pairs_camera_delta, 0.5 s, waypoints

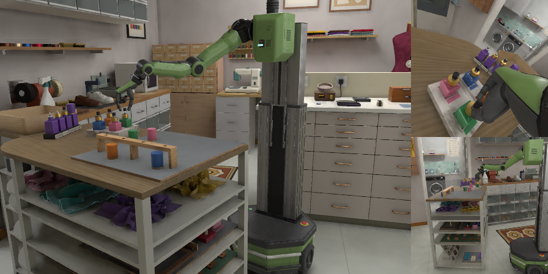R -394 -140 1702, 0 98 18, -99 3 -14, 12, tips 15 27 124, 15 67 126, 7 42 70, -10 41 64. Base. Camera 1260, -2 -97 -24

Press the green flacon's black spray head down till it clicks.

position x=-1 y=-13 z=-3 rotation rx=+0.0 ry=+0.0 rz=+0.1 thumb thumb_x=+0 thumb_y=+0 thumb_z=+0 index index_x=+0 index_y=+0 index_z=+0 middle middle_x=+0 middle_y=+1 middle_z=+3 ring ring_x=+0 ring_y=+0 ring_z=+2 | base forward=+0 left=+0 turn_left=+0.0
